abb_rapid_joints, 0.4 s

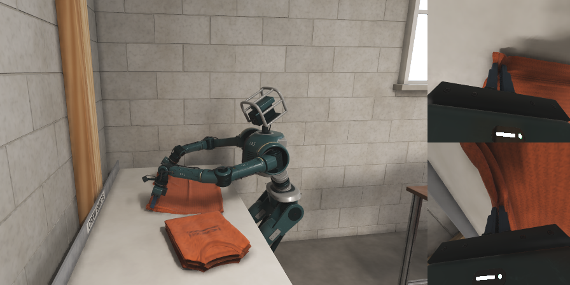R joints 79 32 -80 80 50 -73 150, 656 -184 852, 57 -8 -82, -80 13 -58, 3. L joints 79 22 -71 47 68 -74 15, 695 211 833, 34 -6 -94, -16 -99 0, 7. Torso joints 290. Base. Camera 587 1728 1527, -14 -96 -23, -99 14 0
T_ROB_R: MoveAbsJ [78.6,31.6,-80.0,80.0,49.9,-72.6,150.4], vmax, fine, tool0;
T_ROB_R: g_MoveTo 3.4;
T_ROB_L: MoveAbsJ [79.0,21.6,-71.3,47.3,67.5,-73.7,15.1], vmax, fine, tool0;
T_ROB_L: g_MoveTo 6.9;
Set_torso [289.9];
Set_base [0.0,0.0,0.0];

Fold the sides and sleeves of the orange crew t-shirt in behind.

T_ROB_R: MoveAbsJ [81.6,32.7,-80.9,82.2,52.2,-74.5,151.1], vmax, fine, tool0;
T_ROB_R: g_MoveTo 1.3;
T_ROB_L: MoveAbsJ [80.2,22.3,-70.9,48.8,67.8,-75.5,15.6], vmax, fine, tool0;
T_ROB_L: g_MoveTo 7.4;
Set_torso [288.9];
Set_base [0.0,-0.1,0.0];
